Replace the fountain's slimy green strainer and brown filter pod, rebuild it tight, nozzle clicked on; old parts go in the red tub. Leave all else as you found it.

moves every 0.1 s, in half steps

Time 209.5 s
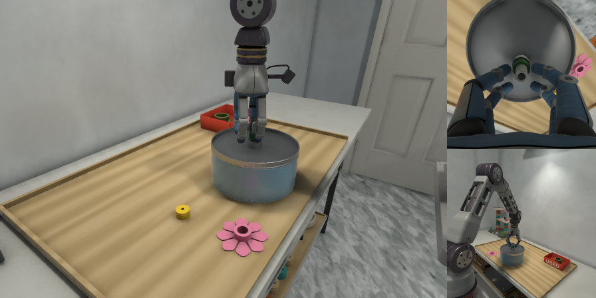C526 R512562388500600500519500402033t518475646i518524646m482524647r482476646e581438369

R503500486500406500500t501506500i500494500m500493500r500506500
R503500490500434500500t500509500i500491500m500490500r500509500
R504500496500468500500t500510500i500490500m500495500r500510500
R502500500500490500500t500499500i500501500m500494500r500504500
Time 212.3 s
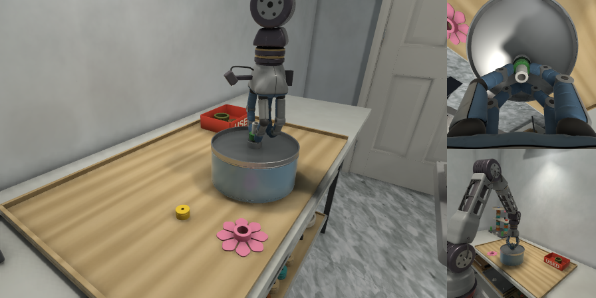C526 R521562389500600500490500599021t519482647i518520647m482505643r482493643e586435369

R498500480502622500500
R494502482500624500500
R490502483500624500500
R487500487500622500500
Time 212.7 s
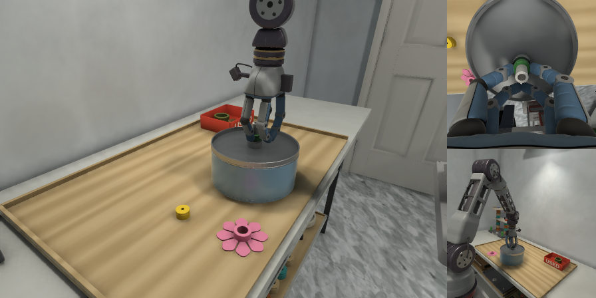C526 R520562386500600500560500580021t519482647i518520647m482505643r482493643e586435367

R485500489502620500500
R485502493502608500500
R488500497500590500500t500511496i500483494m500494497r500507497
R492500499500558500500t500504499i500493498m500498499r500503499
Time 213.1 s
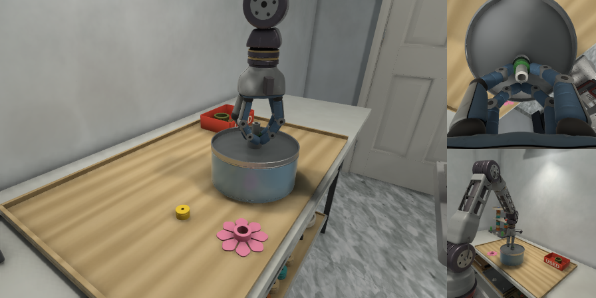C526 R516562384500600500599500512022t519482647i518519647m482505643r482493643e584436367

R496500500500528500500t500499500i500501500m500501500r500499500
hold
R500502500500502500500i500501500r500499500
Rt500500499i500501500m500501500r500499500
Rt500498500i500502500m500503500r500498500
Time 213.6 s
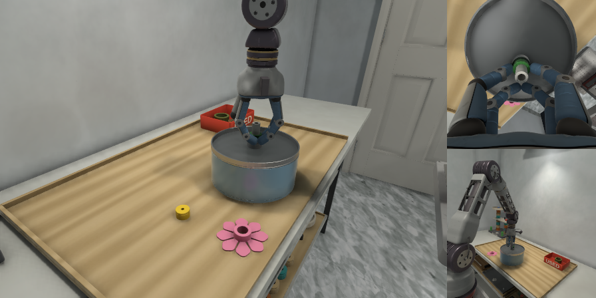C526 R516562384500600500600500505026t519480647i518522647m482507643r482491643e584436367

R500500500t500494499i500506499m500509501r500491501
R500500500500498500500t500493499i500505499m500514502r500488502
R500500500500492500500t500496500i500503500m500513503r500488503
R502500500500480500500t500501500i500499500m500510502r500492502
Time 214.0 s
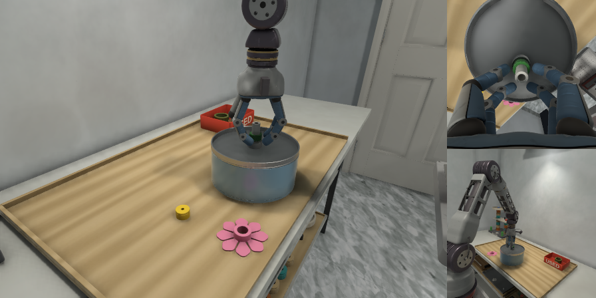C526 R516562384500600500600500507037t519473646i518526646m482518645r482481645e584436367

R508500501500452500500r500495501
R512498503498422500500
R515498507498398500500
R515500511500386500500
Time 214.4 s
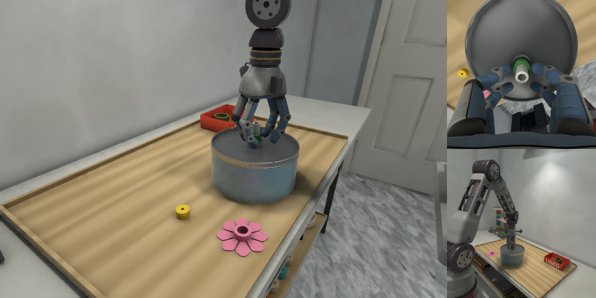C526 R518562385500600500590500544033t519476646i518525647m482523646r482476646e585435367

R513500513500380500500m500501500r500499500
R509500515500378500500
R508500517498378500500
R504500518498380500500
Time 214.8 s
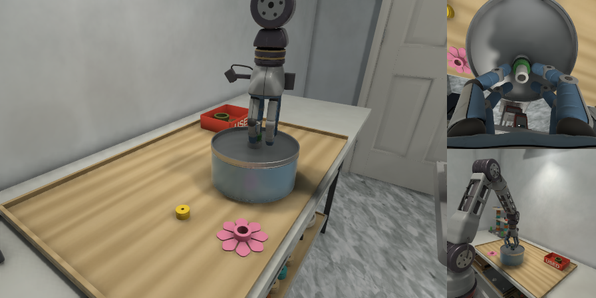C526 R520562388500600500517500598033t519476646i518525647m482524646r482476646e586435368

R500500518500380500500
R496500516500380500500
R492500517500378500500
R487500515500378500500
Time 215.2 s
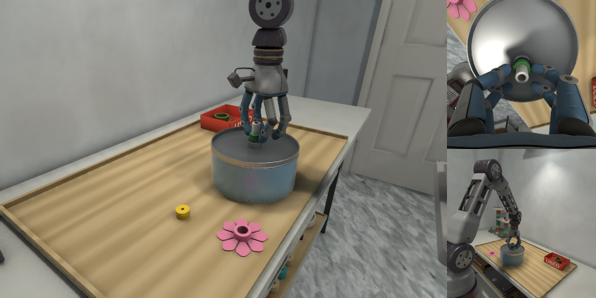C526 R520562392500600500439500579033t519476646i518525647m482524646r482475646e586435369

R485500511500380500500
R485500507500380500500
R482500506498380500500
R482500502498378498500
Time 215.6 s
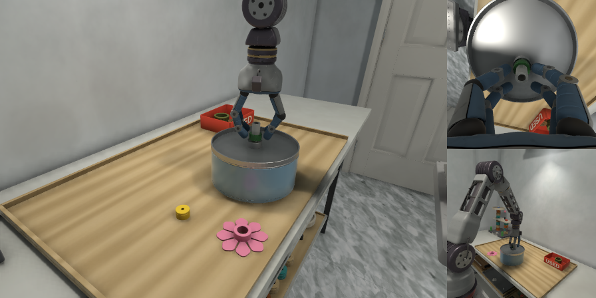C526 R517562393500600500400500507033t519476646i518525647m482524646r482475646e583437370

R480500498500378500500
R483500494500380500500
R485500489500380500500
R487500487500380500500
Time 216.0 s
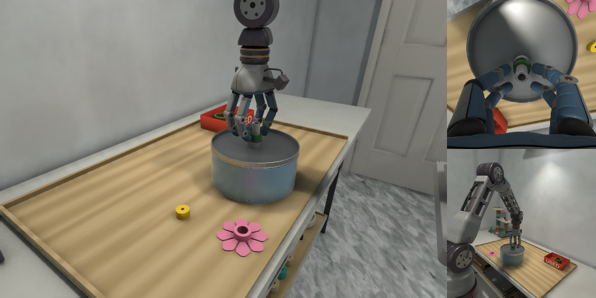C526 R513562392500600500428500430033t519476646i518525647m482524646r482475646e581438370

R488500483498378500500
R494500482498380500500
R498500482500380500500
R500500484500386500500t500502500i500498500m500498500r500502500
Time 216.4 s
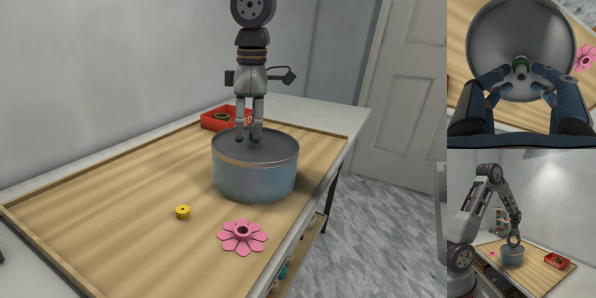C526 R512562389500600500504500400033t519476646i518525647m482524646r482475646e581438369

R503500486500402500500t500505500i500494500m500495500r500505500
R503500490498428500500t500508500i500491500m500492500r500509500
R503500494500460500500t500510500i500489500m500490500r500511500
Rt500502499i500495498m500497499r500503499
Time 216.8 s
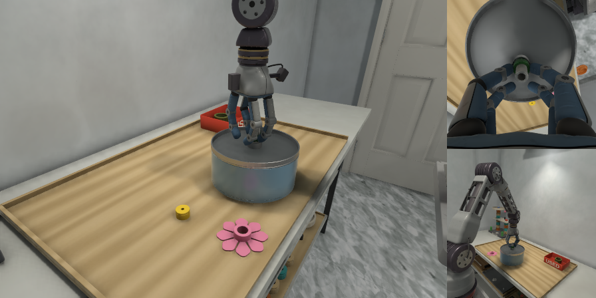C526 R512562387500600500554500416023t519481647i518520648m482518646r482483646e581438368

R500500500500498500500t500506497i500488495m500493497r500507497
Rt500511495i500482492m500488494r500511494
hold
R500500500t500514495i500480492m500490496r500510496
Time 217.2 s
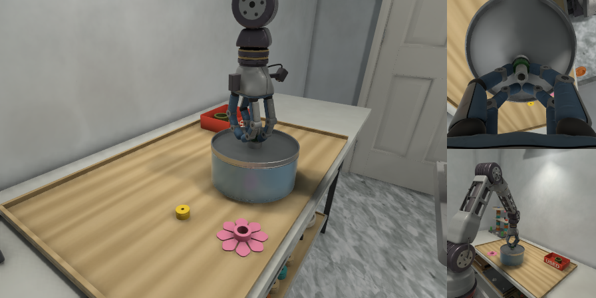C526 R512562387500600500555500416022t519481646i518519646m482507642r482493642e581438368

R500500500500504500500
R500500502500508500500m500495499
R498500504500524500500
R497500506500542500500
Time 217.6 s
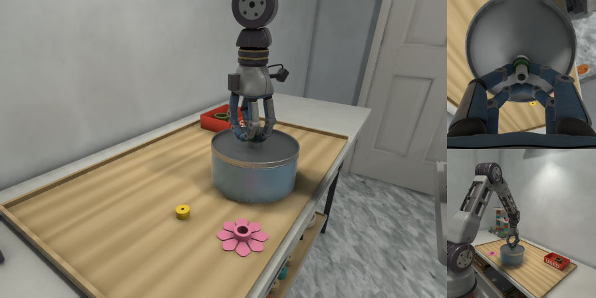C526 R512562387500600500548500413022t519482646i518519646m482506642r482494642e581438368

R497500510500572500500
R497500514500600500500
R500500518502618500500
R504500518502622500500
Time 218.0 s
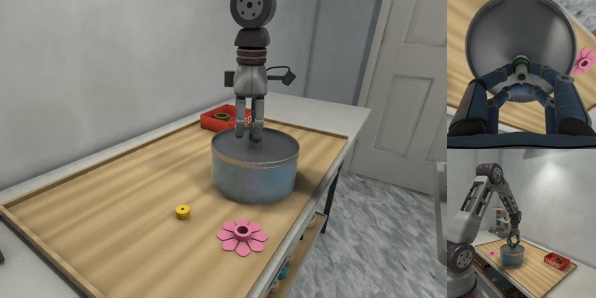C526 R511562389500600500498500400022t519482646i518519646m482506642r482494642e580438369

R510500517500622500500
R511500515500622500500
R515500513500622500500
R517500508502622500500
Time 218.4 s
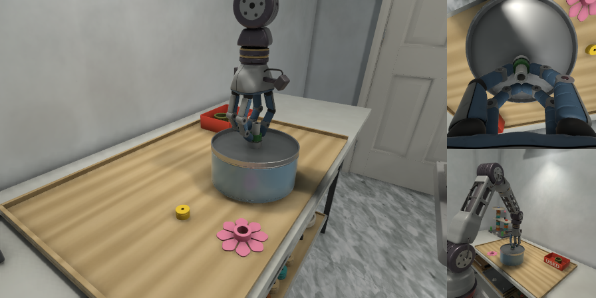C526 R514562393500600500417500444022t519482646i518519646m482506642r482494642e581438371

R518500504502622500500
R518500500500622500500
R520500496500624500500
R517500492500624500500
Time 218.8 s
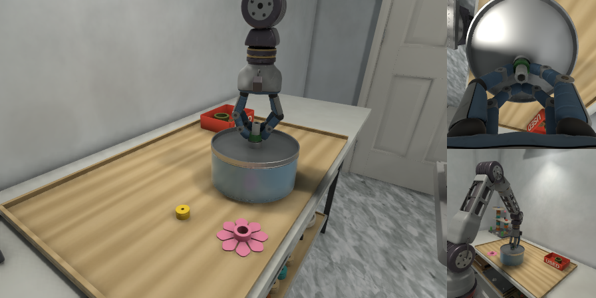C526 R517562393500600500403500525022t518482646i518519646m482506642r482494642e584436370

R515500489500622500500
R513500487500622500500
R510500483502622500500
R506500481502622500500
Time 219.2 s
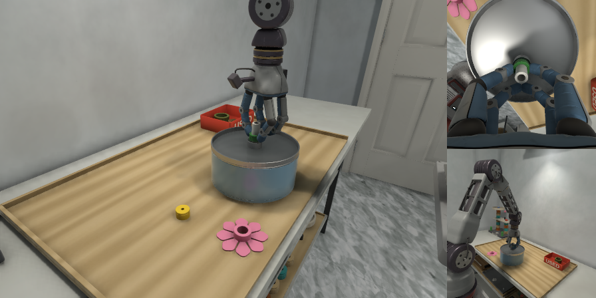C526 R520562391500600500446500584022t518482646i518519646m482506642r482494642e586435369

R502500480500622500500
R498500480500622500500
R494500482500622500500
R490500483500624500500
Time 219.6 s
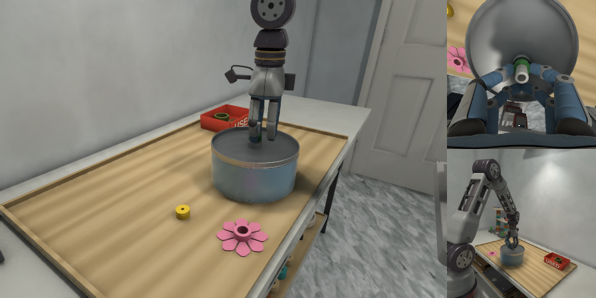C526 R520562387500600500527500596022t518482646i518520646m482506642r482494642e586435368

R487500485500624500500
R485502487502622500500
R485502491502610500500
R485500495500594500500t500511496i500482494m500496498r500504498
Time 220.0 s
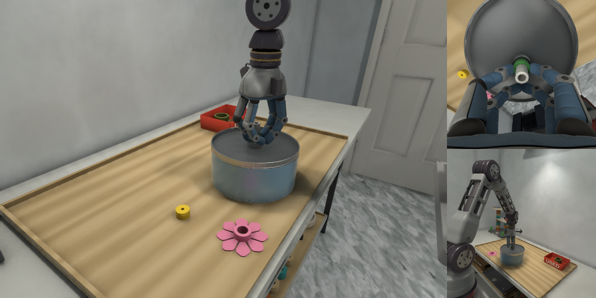C526 R518562385500600500590500543022t519482646i518520646m482506642r482494642e584436367

R490500499500564500500t500505498i500492498m500498499r500502499
R494500501500534500500t499500500i500500501m500501500r500499500
Rt500499500i500501500
Rm500501500r500499500
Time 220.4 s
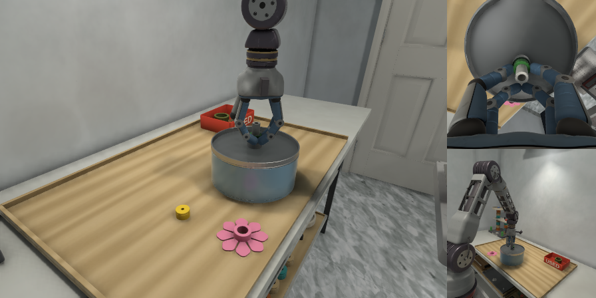C526 R516562384500600500600500505025t518480647i518521647m482507643r482492642e583436367

Rt500499500i500500499m500501500r500499500
Rt500498500i500501499m500502500r500498500
Rt500494499i500505499m500507501r500493501
Rt500495500i500506500m500512503r500488503
R502500500500494500500t500498500i500503500m500513503r500488503
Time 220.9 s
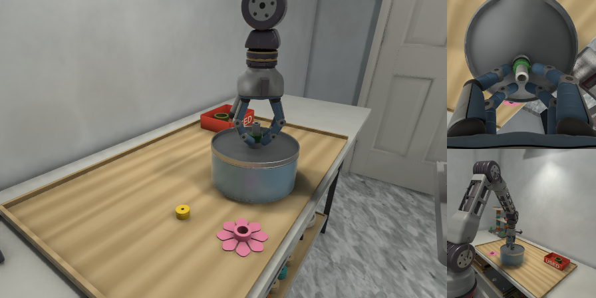C526 R516562384500600500600500506035t518475646i518526646m482516644r482484644e583436367

R504500500500482500500m500510503r500490503
R508500501500454500500i500498500
R510500503500424500500m500503501
R515500507498400500500m500502500
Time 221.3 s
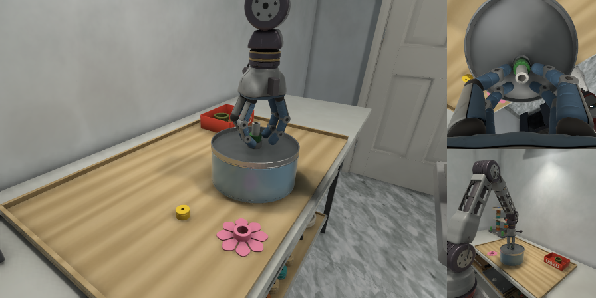C526 R518562385500600500590500543033t518476646i518525646m482523646r482477646e584436367

R515500509498386500500r500499500
R515500513500380500500m500501500
R511500515500380500500
R508500517500380500500
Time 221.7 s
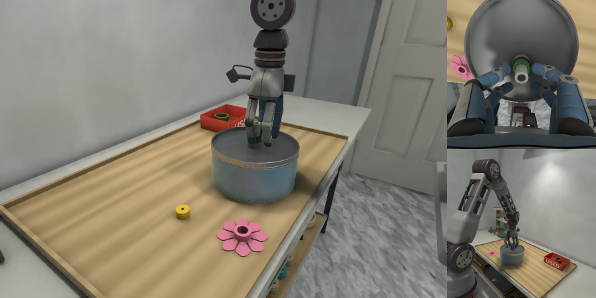C526 R520563387500600500530500595033t518476646i518525646m482524646r482476646e586435368

R502500518498380500500
R500500518498378500500
R496500518500378500500
R492500517500378500500
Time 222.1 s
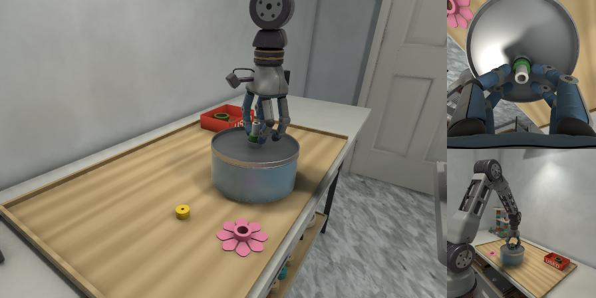C526 R520562391500600500449500586033t518476646i518525646m482524646r482476646e586435369

R487500515500380500500
R487500511500380500500
R485500507500380500500
R482500506498380500500
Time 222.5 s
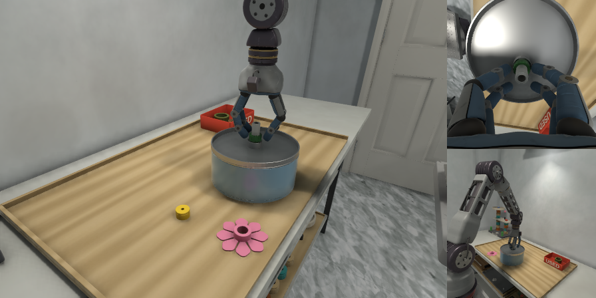C526 R517562393500600500402500519033t518476646i518525646m482524646r482476646e584436370

R482500502498380500500
R482498498500378500500
R481500494500378500500
R483502490500380500500
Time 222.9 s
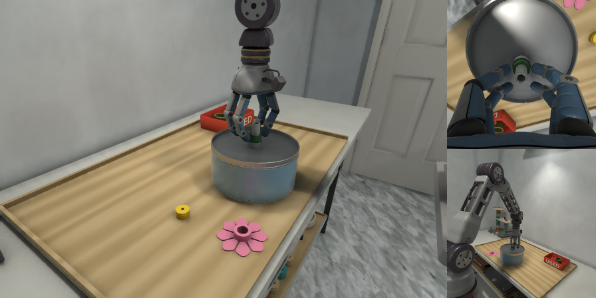C526 R513562393500600500420500440033t518476646i518525646m482524646r482476646e582438371

R487500487500380500500
R491500485500378500500
R494500482498378500500
R496500482498380500500
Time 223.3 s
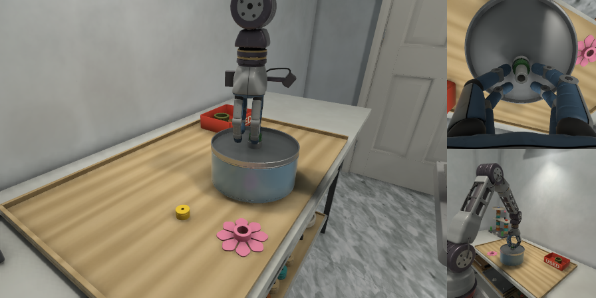C526 R512562389500600500492500400033t518476646i518525646m482524646r482476646e580438369

R500498482500384500500t500502500i500499500m500498500r500501500
R503500486500400500500t500505500i500495500m500495500r500505500
R503500488500424500500t500508500i500492500m500492500r500508500
R503500494500458500500t500510500i500489500m500490500r500511500
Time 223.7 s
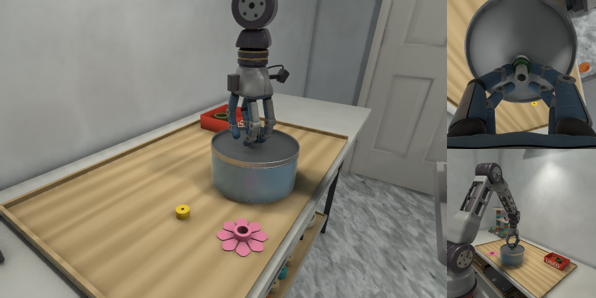C526 R512562387500600500552500415024t518480647i518521647m482519646r482481646e581438368

R502500498t500504498i500494498m500494498r500505498
Rt500512494i500482492m500485493r500515493
Rt500520490i500471485m500476487r500523487
Rt500521490i500470485m500478488r500522488
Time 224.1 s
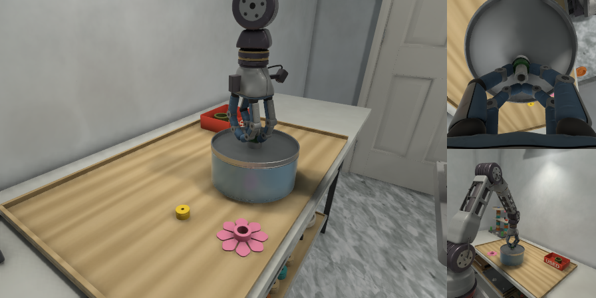C526 R512563386500600500555500416021t518482646i518519646m482505641r482494641e581438368

R500500500500502500500t500523490i500468484m500482491r500517491
R500498502500506500500
R498498504500522500500
R497498506500542500500
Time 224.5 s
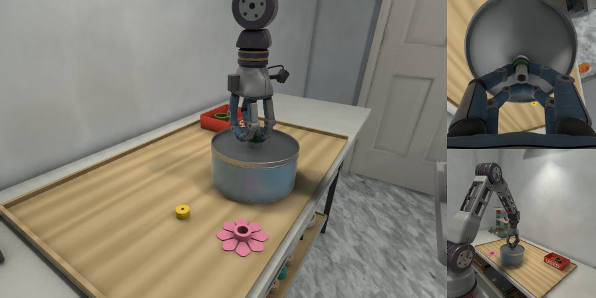C526 R512563387500600500546500411021t518482646i518519646m482505641r482494641e581438368

R497500510500572500500
R497500514500600500500
R500500518500620500500
R506500520500626500500
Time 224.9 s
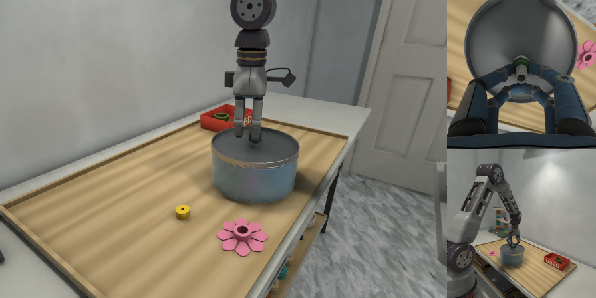C526 R512563390500600500477500403021t518482646i518519646m482505641r482494641e580438369

R510498517502628500500
R513500515502628498500
R515500511500628500500
R519500508500628500500
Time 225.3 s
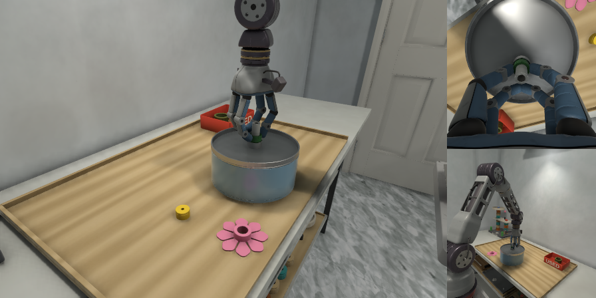C526 R514563393500600500416500446021t518482646i518519646m482505641r482494641e581438371

R520500504500628500500
R520500500500626500500
R520498494502626500500
R517500490502628500500
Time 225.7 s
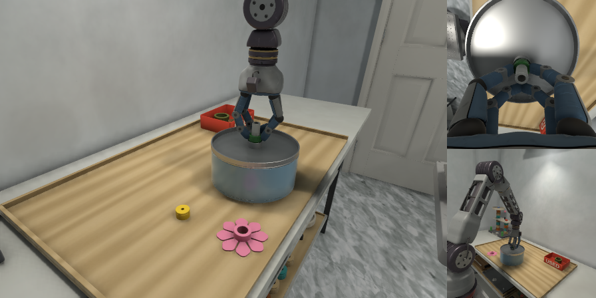C526 R518563393500600500405500531021t518482646i518519646m482505641r482494641e584436370

R515500487500628500500
R513500485500628500500
R508500483500626500500
R504500482500626500500
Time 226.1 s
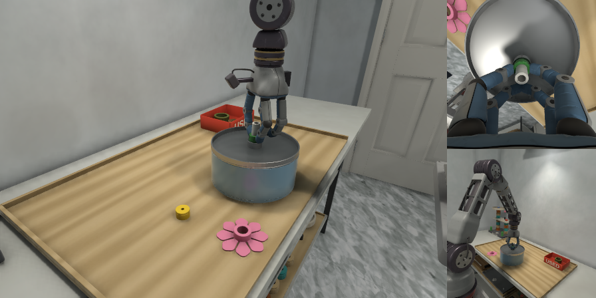C526 R520563390500600500464500593021t518482646i518519646m482505641r482494641e586435369

R500500480500628500500
R496500480500628500500
R492500481502628500500
R488500483502628500500
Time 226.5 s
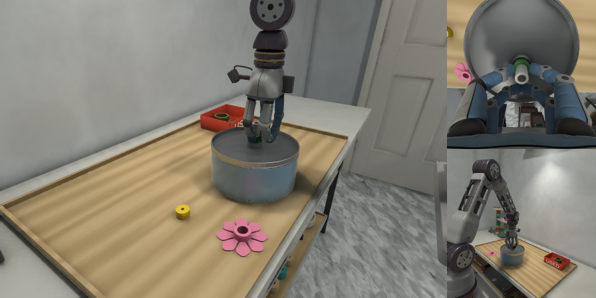C526 R520563386500600500559500581021t518482646i518519646m482505641r482494641e586435367

R487500487500616500500
R487500493500598500500
R490500497500566500500
R496500498500532500500
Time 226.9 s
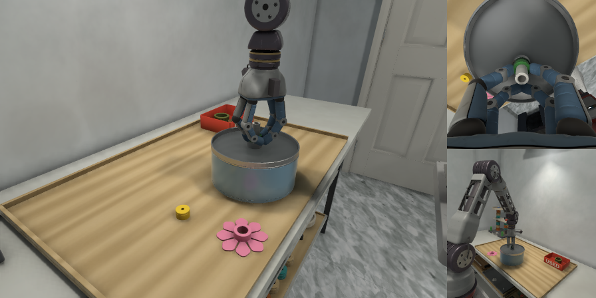C526 R517563385500600500594500534021t517482646i518519646m482505641r482494641e584436367

hold
hold
R498500498500518500500
R494500499500534500500
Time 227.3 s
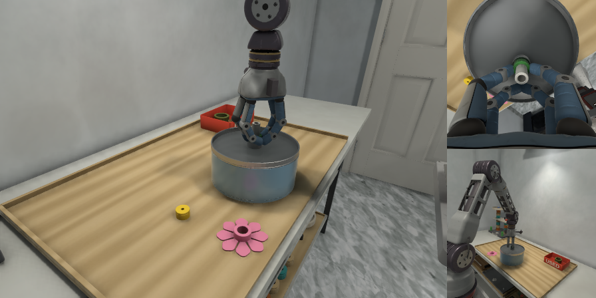C526 R517563384500600500596500526021t517482646i518519646m482505641r482494641e584436367

R494500499500534500500
R496500500500522500500
R498500502502512500500
hold
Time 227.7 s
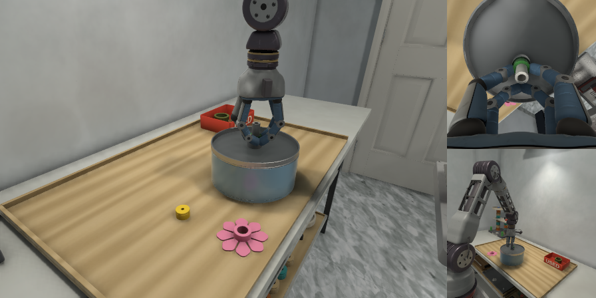C526 R516563384500600500599500513021t517482646i518519646m482505641r482494641e583436367

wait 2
R500498502t501512496i499483494m500491496r500509496
Rt500501500i500499500m500499500r500501500
R500496502t500499500i500501500m500501500r500499500
hold
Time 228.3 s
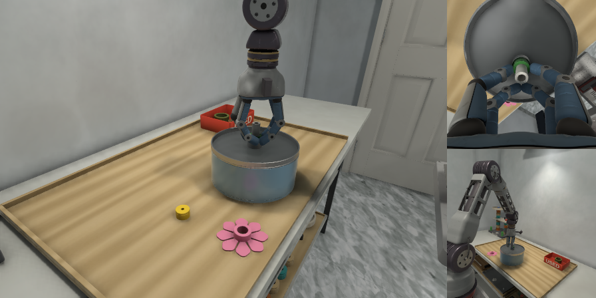C526 R516562384500600500599500512025t517480647i518521647m482506642r482492642e584436367

Rt500500499i500500499m500500499r500500499
Rt500500499i500500499m500501499r500499499
Rt500496500i500504500m500505501r500495501
Rt501493500i500507500m500513503r500488503
Ri500505500m500515504r500487504
R500498500t501498500i500502500m500513503r500488503
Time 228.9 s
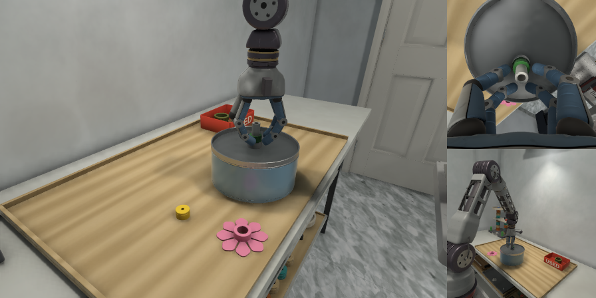C526 R516562384500600501599500512037t518474646i518526646m482517644r482483644e584436367

R500490500i500499500m500508502r500493502
R500476500r500496501
R500452500m500503501r500498501
R500432498500498500500i500500501m500500501
